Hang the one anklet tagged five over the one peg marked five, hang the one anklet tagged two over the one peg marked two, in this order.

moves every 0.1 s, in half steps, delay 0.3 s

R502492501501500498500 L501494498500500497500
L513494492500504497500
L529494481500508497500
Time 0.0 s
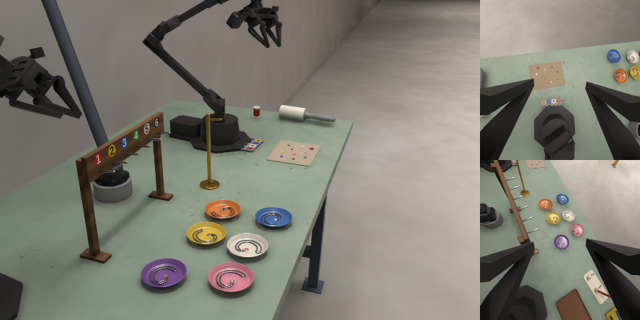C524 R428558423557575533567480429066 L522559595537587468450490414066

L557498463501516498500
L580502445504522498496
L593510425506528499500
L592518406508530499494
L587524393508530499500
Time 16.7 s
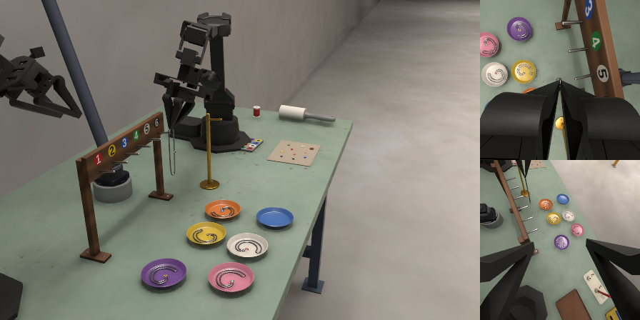C524 R428558423557575533567480429066 L458586488477594474417494555001

hold
hold
hold
hold
hold
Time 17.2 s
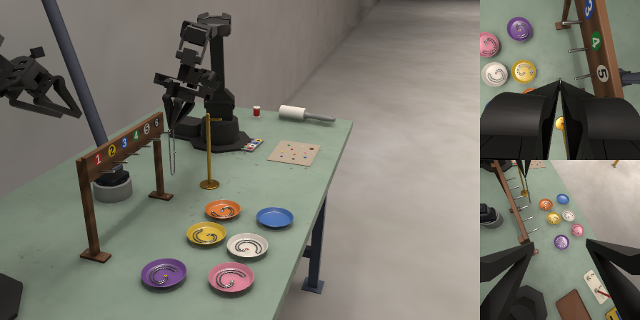C524 R428558423557575533567480429066 L458586489477594474417494555001

hold
hold
hold
hold
hold
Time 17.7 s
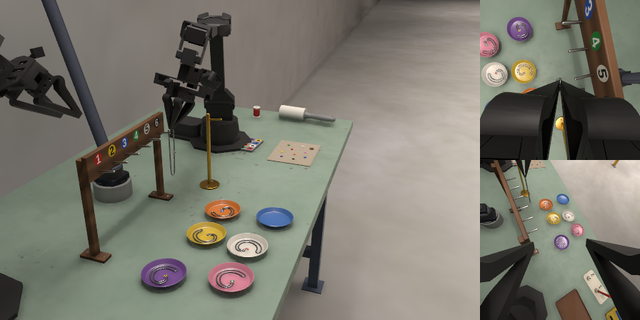C524 R428558423557575533567480429066 L458586489476594474417494555001

hold
hold
hold
hold
hold
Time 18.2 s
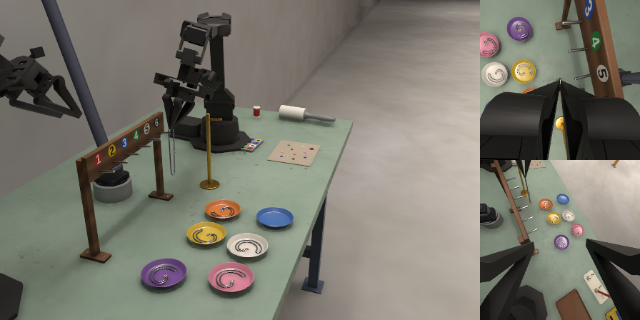C524 R428558423557575533567480429066 L458586489476594474417494555001

hold
hold
L496470505
L488476506
L480482507492500501500
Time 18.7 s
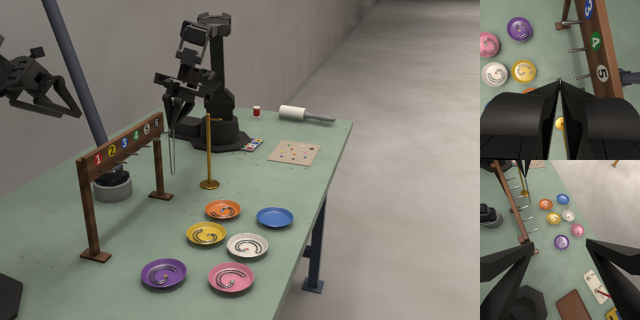C524 R428558423557575533567480429066 L458586489476594474417494555001

L470486510
L465482514
L464478515
L464478515
L468482513
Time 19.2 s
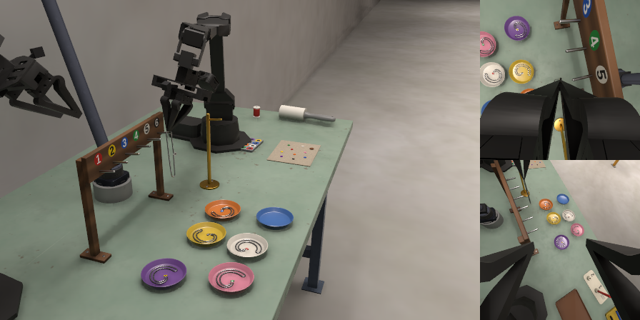C524 R428558423557575533567480429066 L456588489476594474417494555001

L475486514
L484482511
L492476507
hold
hold
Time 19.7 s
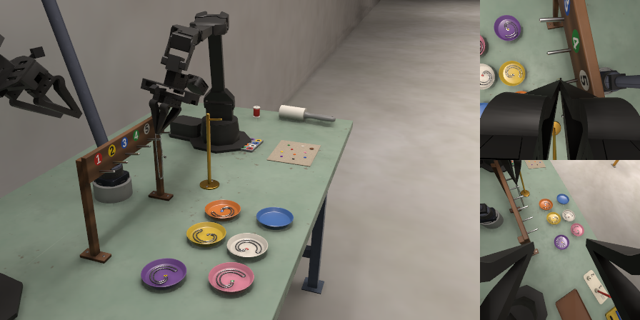C524 R428558423557575533567480429066 L450591491476594474417494555001

hold
hold
hold
hold
hold
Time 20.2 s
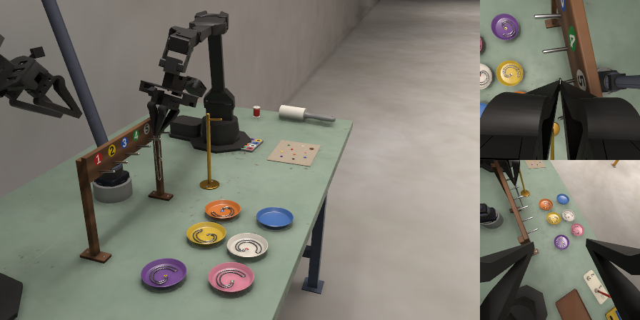C524 R428558423557575533567480429066 L449592492477594474417494555001

hold
hold
hold
hold
hold
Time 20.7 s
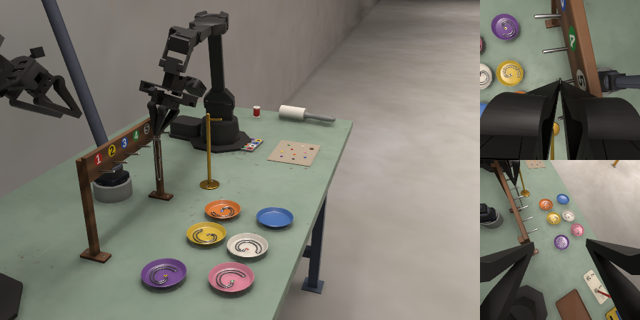C524 R428558423557575533567480429066 L449592492477594474417495555001

hold
hold
hold
hold
hold
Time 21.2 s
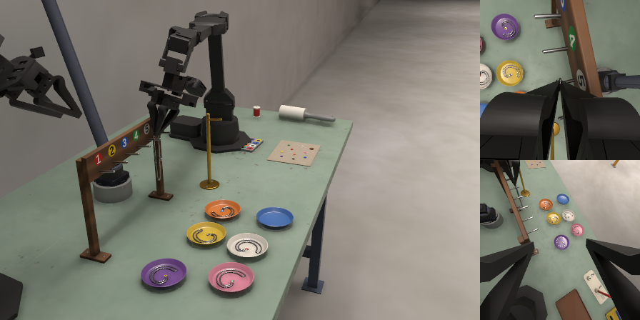C524 R428558423557575533567480429066 L449592492477594474417495555001

hold
hold
hold
hold
hold
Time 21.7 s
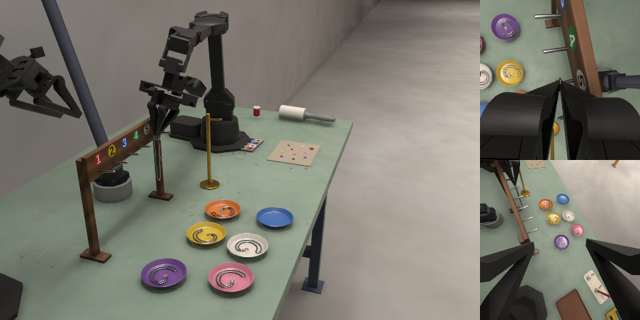C524 R428558423557575533567480429066 L449592492477594474417495555001

hold
hold
hold
hold
hold
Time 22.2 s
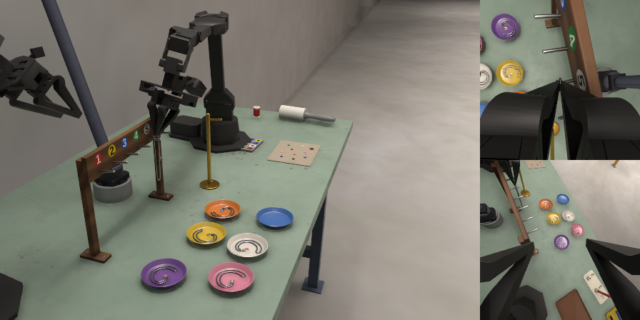C524 R428558423557575533567480429066 L449592492477594474417495555001

hold
hold
hold
hold
hold
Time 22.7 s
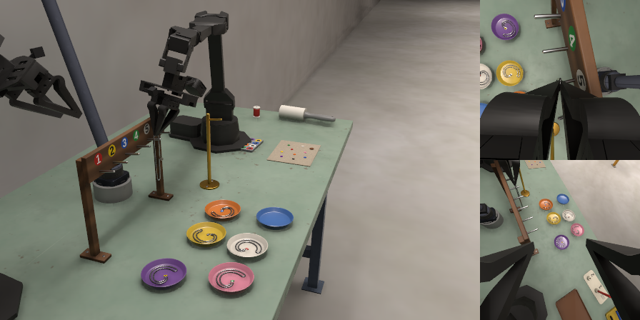C524 R428558423557575533567480429066 L449592492477594474417495555001

hold
L499470502492500501510
L499470502492500501507
hold
hold
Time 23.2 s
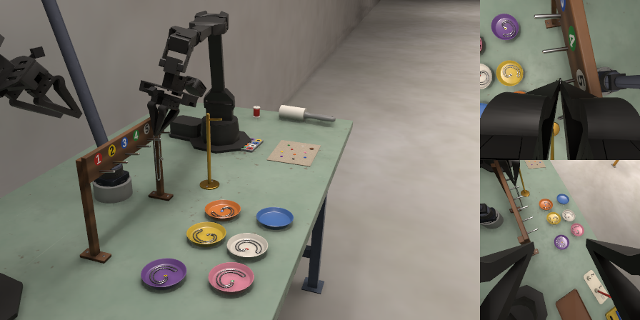C524 R428558423557575533567480429066 L449592492477594474417495555004

hold
hold
hold
hold
hold
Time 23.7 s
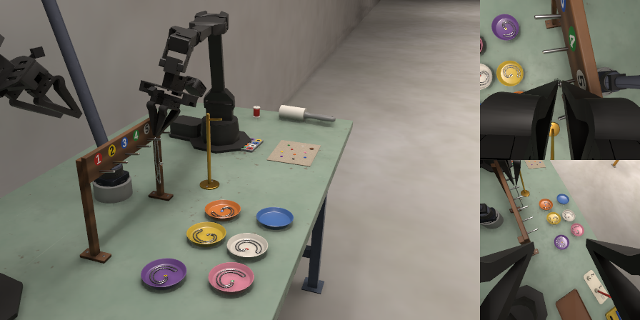C524 R428558423557575533567480429066 L449592492477594474417495555005

hold
hold
hold
hold
R515508504500502500500 L512452501
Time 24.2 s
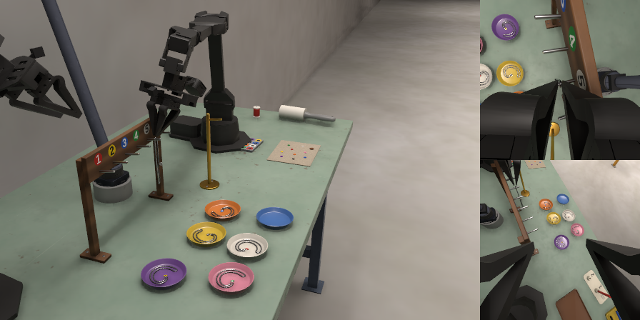C524 R428558423557575533567480429066 L449592492477594474417495555005

R534524505502504504500 L527436500
R557552507499508512500 L553424489493500500500
R574576508497510518493 L578422475491498496540
R584594510495512521500 L597424467490494487540
R586602511491512523489 L606434464490488480540
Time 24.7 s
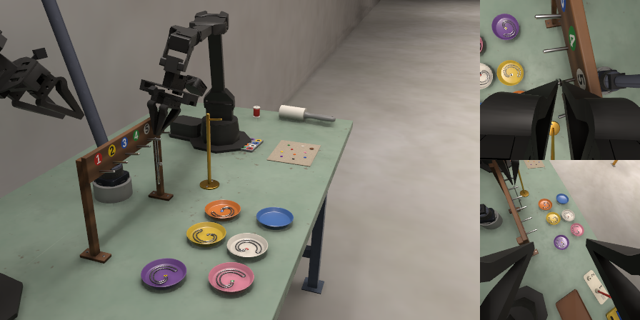C524 R430559423557575533567481428066 L450591492477594474417495555005

R582610513489512522500 L611428478487482480540
R578614515488510523493 L614422497483478483540
R573620516487508520500 L618424515481474486532
R567624517487506518493 L616422531480474487500
R561626518486504515500 L603426539480476493500
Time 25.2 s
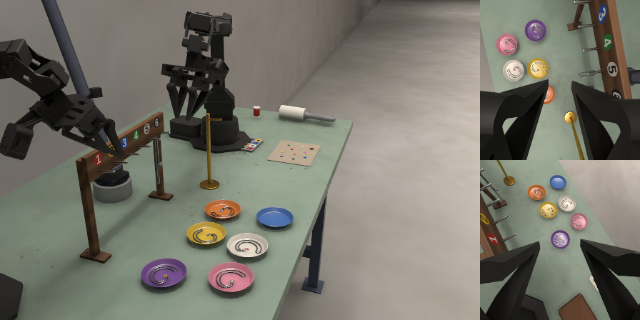C524 R445577425547585525563488423052 L468579487486594469414504551034

R553628519488502513493 L583440539484478495500
R539630521488500513500 L559454531488484496500
R525630523489500512493 L538462526490490497500
R504622525490498510500 L520466517
R485610524494498508500
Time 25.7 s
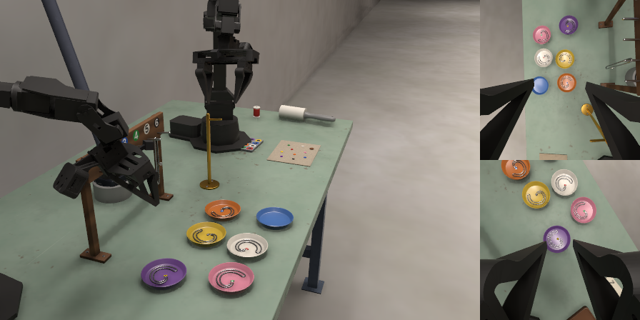C524 R458602428535592516560490421031 L489571490499592461408514536066

R476582519495496506500
R475556514
R483530510
hold
hold
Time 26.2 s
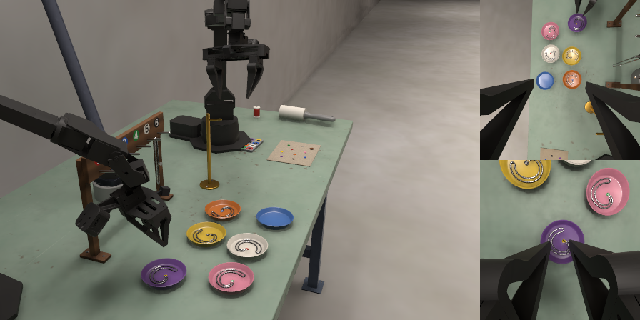C524 R459627432527596510561491421024 L494569493501592460406515531066

hold
R502498501
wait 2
R508514499495498506500
R515528496493498512500
R521538498493498512500
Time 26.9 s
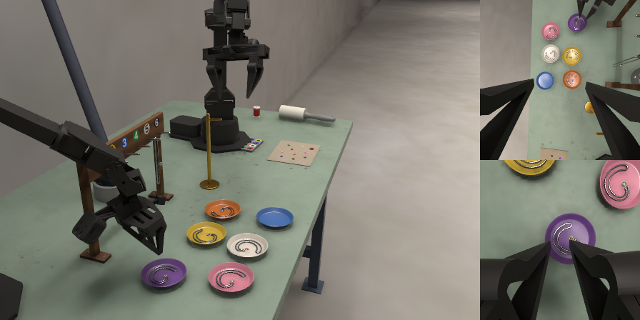C524 R456631433526596509562491422024 L494569493501592460406515531066

R521536498494498508500
R518524499
hold
hold
hold
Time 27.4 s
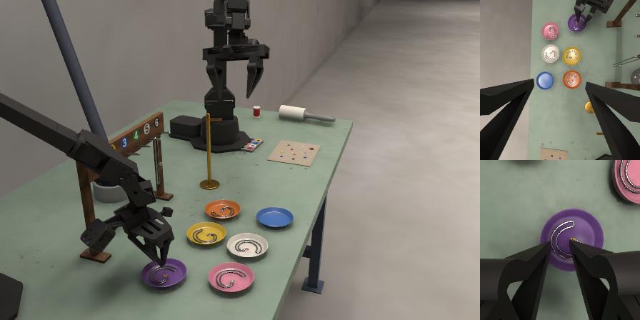C524 R457639432517598505564493423024 L494569493501592460406515531066

hold
hold
hold
R513492502501500496491
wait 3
R512494501501498496500
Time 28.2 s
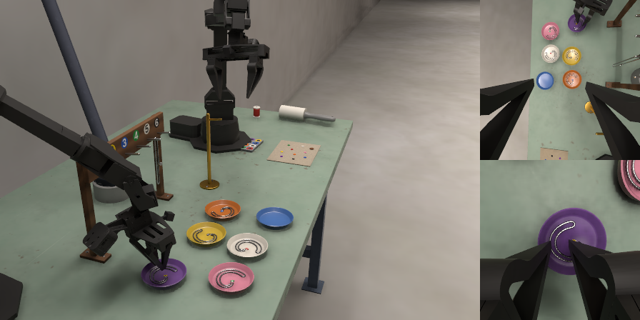C524 R457640432517598505564493424015 L494569493501592460406515531066

R510498503500492497500
R509502502498490499500
R506506502499492502500
R506504502
R506504502500498500500
R509500502500500500500
